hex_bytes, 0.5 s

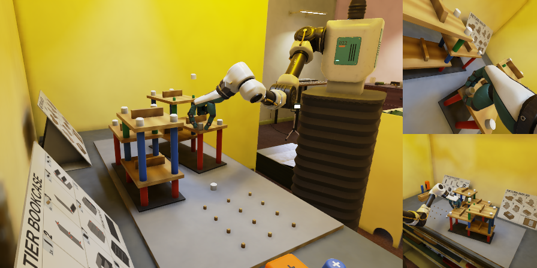R 1 256 933, -13 99 8, -94 -15 32, 26, tips 14 27 124, 23 64 124, 6 71 125, -10 43 58, -22 41 53. Base. Camera 450, 0 30 96, 100 -1 0

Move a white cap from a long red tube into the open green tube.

7D78157DB8C682D801AFE8058107FE8008008008007DE80680D7E383C8097E5836800800800
